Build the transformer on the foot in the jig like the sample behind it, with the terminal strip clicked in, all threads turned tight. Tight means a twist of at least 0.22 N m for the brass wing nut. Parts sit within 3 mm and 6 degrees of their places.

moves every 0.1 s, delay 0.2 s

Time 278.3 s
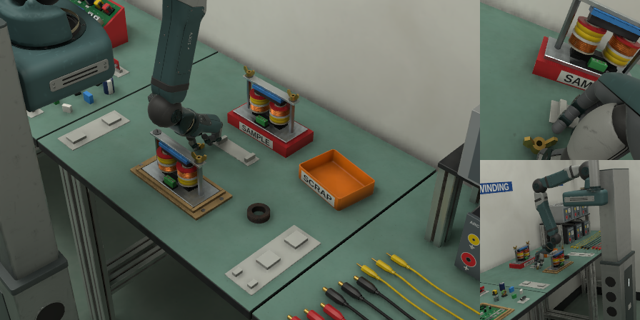C538 R476778619488595530589497545011t515528624i515566625m506544574e471644602

Rt500504500i500495500
Rt500504500i500495500
Rt500504500i501495500
Rt500504500i501495500
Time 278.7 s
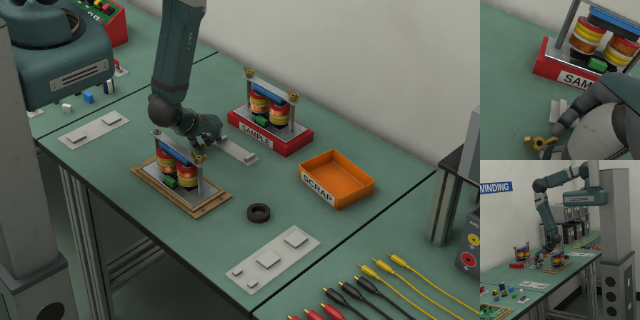C538 R476778619488595530589497545004t515533624i516560626m506544574e471644602

Rt500504500i501495500
Rt500505500i500495500
Rt500505500i500495500
Rt500502499
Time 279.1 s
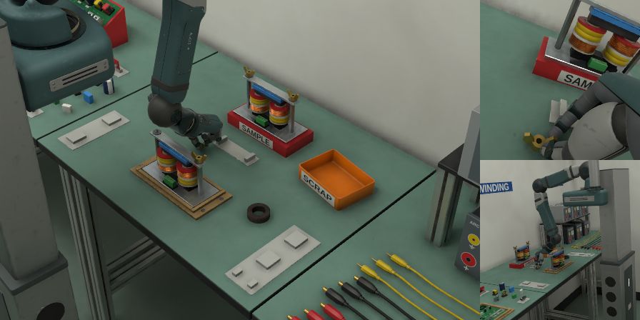C538 R476778619488595530589497545000t515537625i516555626m506544574e471644602

Rt501507497i502492496m500500498
Rt501512495i502488494m500500497
Rt501513495i502488495
R500498500m500500497
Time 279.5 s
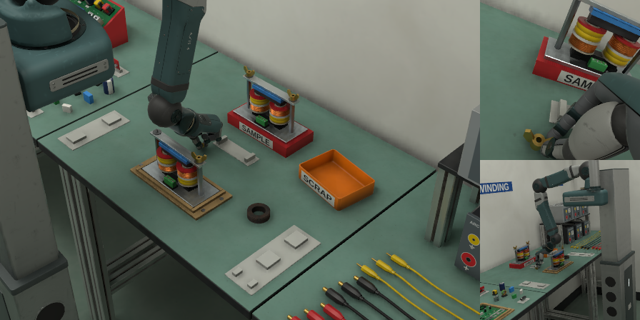C538 R476778619488595530589497545000t515538624i517553625m506544573e471644602

R500487500m500500497
R500476500i502487495m500500497
R500470500m500500497
R498468498
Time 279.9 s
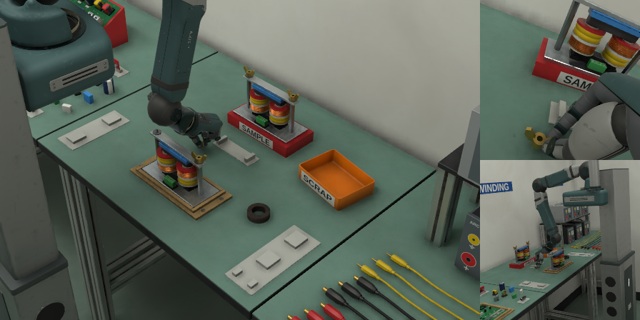C538 R476774619488595530589497545000t515540624i516553625m506544569e472639603

R492468493m500500497
R485468487
R478466480500499500500m500500497
R473465476
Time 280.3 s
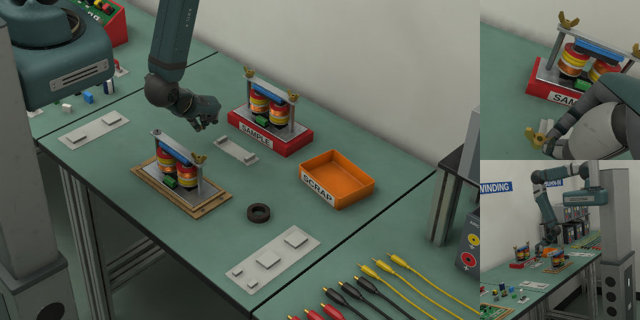C538 R473761616488595530589497545000t515539624i516553625m506544566e472627603

R471468474500499500500
R471474474500498500500i502488495m500501499
R474485477
R478496481
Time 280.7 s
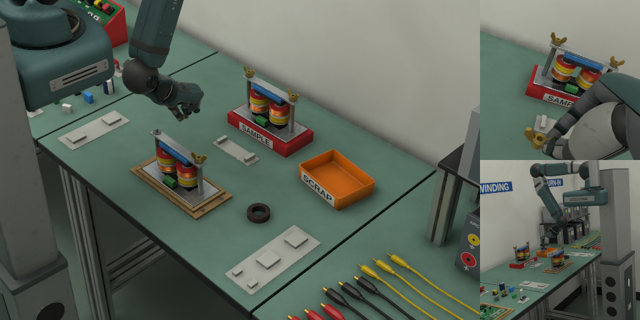C538 R463746606488595529588497547000t515539624i516552625m507544564e471619604

R480503483500499500500
R482505485500499500500
R489503491
hold
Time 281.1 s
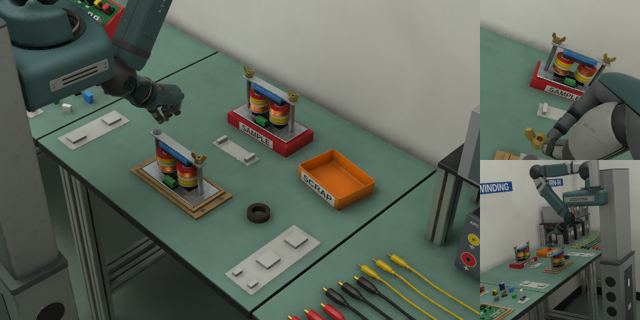C538 R454745597487595529587497548000t515539624i517552625m507545563e470626605

hold
R500500500
R500500500
R501502501
R502503502499500501500
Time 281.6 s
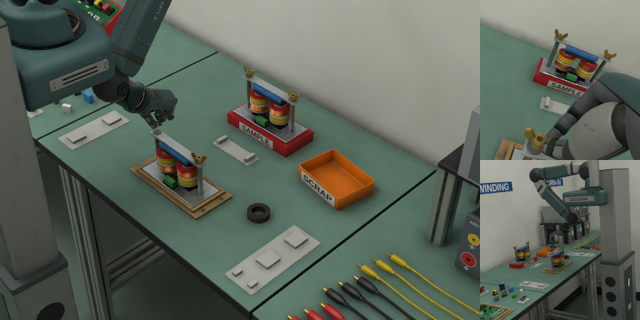C538 R452745595487595529587497549000t515539624i517552625m507545563e470627605

R502504502499501501500
R502504501499501501500
R501506500
R501506500
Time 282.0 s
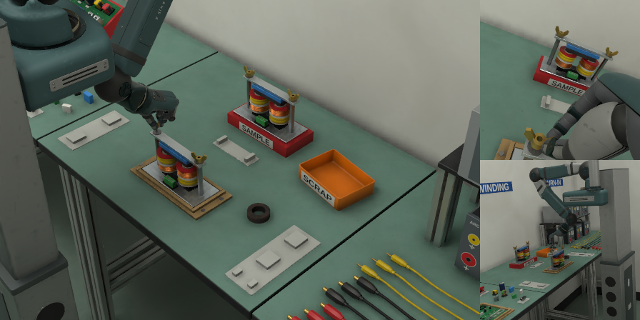C538 R453747596486595528588499548000t515539624i517552625m507545563e470627605

R500504500
R500502500
hold
hold
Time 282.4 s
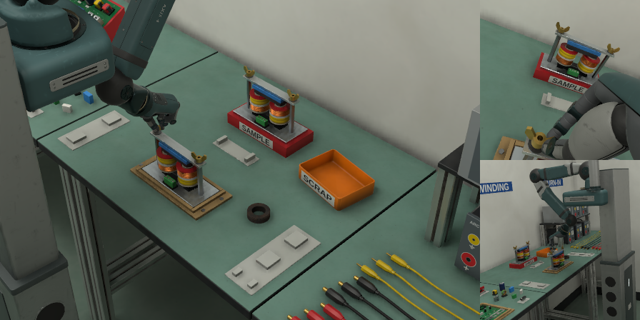C538 R453749596486595528588499548000t515539624i517552625m507545563e470629605

R500500500t501506498i501494498
R499499500500499500500t500499500i500499500
R495495501498495498500t500498500i500502500
R491492502495489497500t500496500i500504500
R487492500494487496500t500489500i499511499m500500502
R487493497494487495500t500482501i499519498m500501504
R488495495495488495500i499520498m500500505
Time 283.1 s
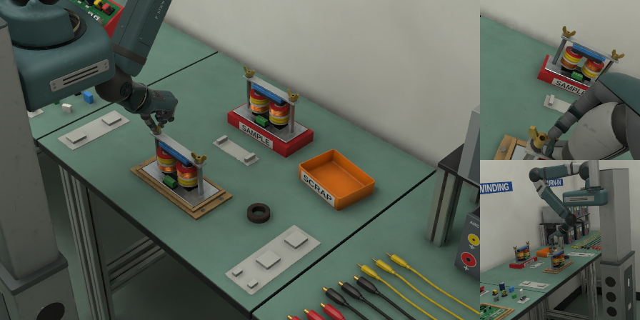C538 R451746596487597522582498557000t515536624i516558626m507545563e467625608

R490497495495489496500t500490500i499511500m500499507
R490500494494489496500i500502501m500498507
R490502493494488495500m500499505
R491504495495488495500m500500503
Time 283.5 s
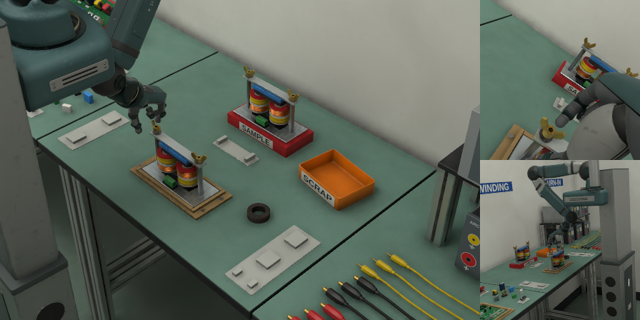C538 R446745594490599512571498570025t515520624i515576625m507544570e463624610

R493506498495489496500
R497507502495489496500
R499507506495489496500
R499504511497491497500
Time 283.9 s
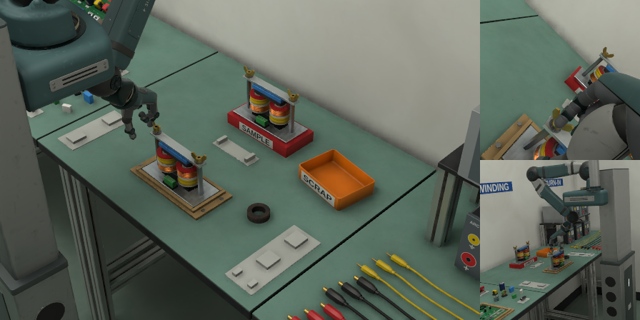C538 R443747592496600503558499582025t515520624i515575626m507544574e460626612

R501501514499495499500
R508500513500500500500
R516500509500504500500
R520500499500508500500
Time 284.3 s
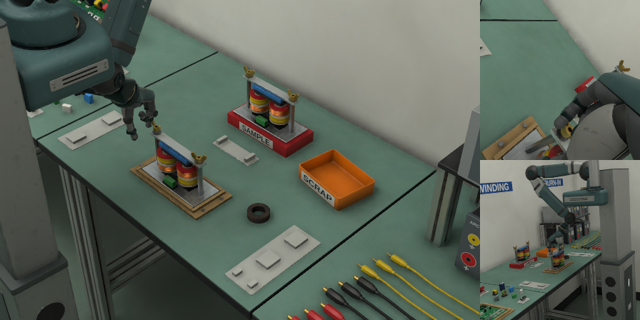C538 R443748596500600500548501587024t515519624i515572625m507544574e458622613

R519500488500510500500i499503500
R510500480500508500500i499503500
R499500477500505500500i499502500
R488500482500500500500
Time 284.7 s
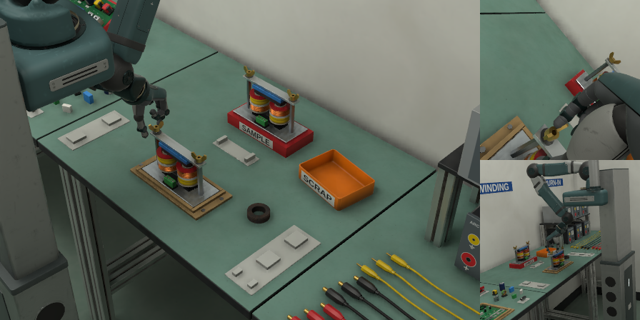C538 R450748595500600500558500582025t515519624i516575626m507544574e466622608

R480500490500495500500i499497499
R478501502500491500500i500495499
R481501512500489500500i501494499
R491500520500492500500i502494500
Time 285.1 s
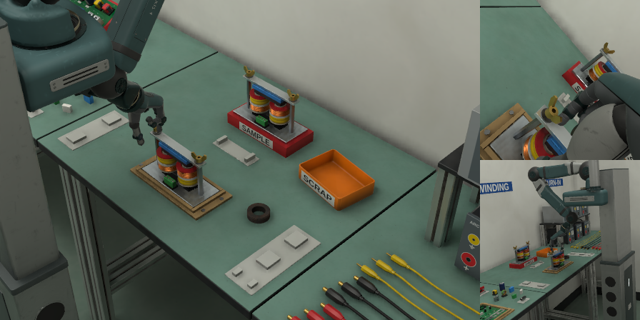C538 R445748589500600500556500583027t515519624i513579625m507544574e462627611

R502500522i502496500
R513501516499502500500i501500501
R520501506499506500500i500502501
R520500494500509500500i499504501
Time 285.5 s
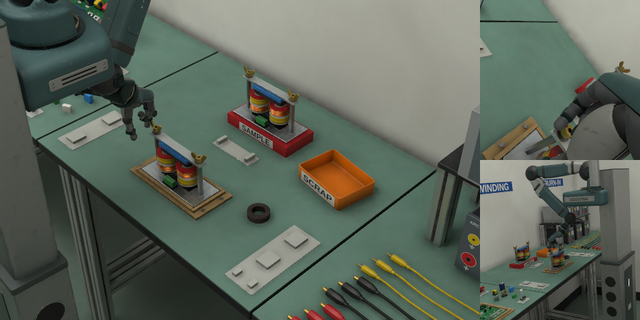C538 R443749597500600500549500587022t515519624i516570624m507544574e458622613

R516500485500510500500
R506500478500507500500i499504500
R495500478i499501500
R484500485500498500500
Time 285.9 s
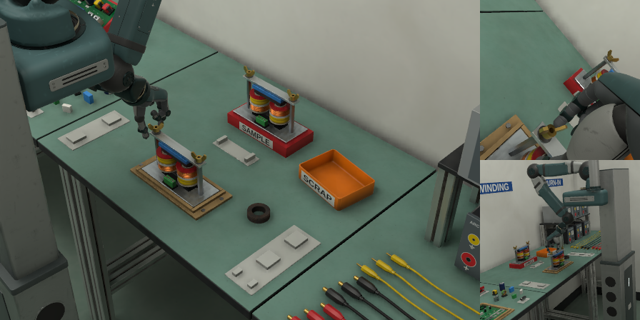C538 R451749594500600500559500581025t515519624i516575626m507544574e466623608

R478501494500493500500
R479501507499490500500i500495500
R484500516499490501500
R495500521500493500500i502495499
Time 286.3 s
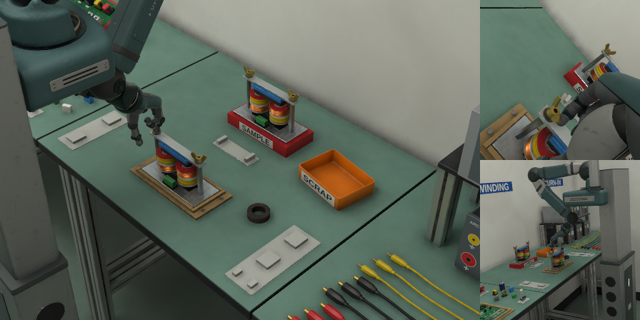C538 R445749589500600500555500584027t515519624i514578626m507544574e461627611

R506501521500498500500
R517501513500504500500i501501500
R522500502500508500500i500504501
R519500490500509500500
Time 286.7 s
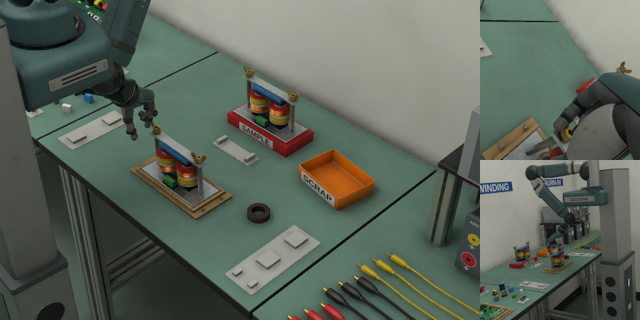C538 R444749597500600500549501587022t515519624i516569624m507544574e459622612

R512500481500509500500i499505500
R501500478i499503500
R490500480
R481501488500496500500
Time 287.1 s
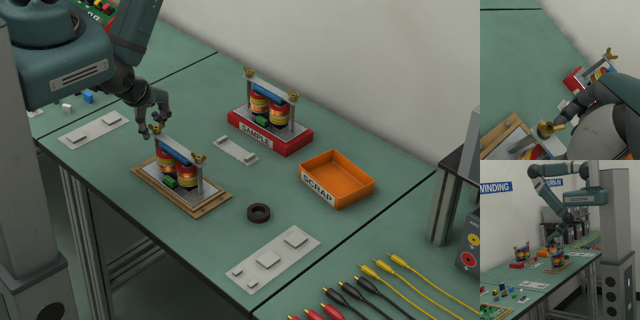C538 R451749593499600500559500580026t515519624i516577626m507544574e467624607

R477501499500491500500i499496500
R481500511500489500500i500494500
R488500519500490500500i502494500
R500500521500495500500
